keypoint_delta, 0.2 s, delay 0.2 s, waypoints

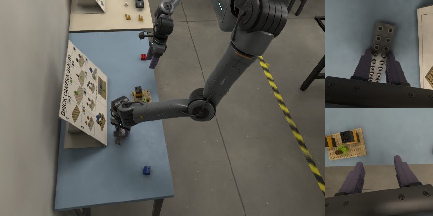R 13 984 978, -27 95 -18, -25 12 96, 60. L -103 1114 639, 0 100 0, -94 0 35, 31. Base. Camera 1127, 6 82 58, 100 -7 0

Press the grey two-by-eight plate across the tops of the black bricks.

R500500499499501500499500501 L500500499511500499490500505 B500500500
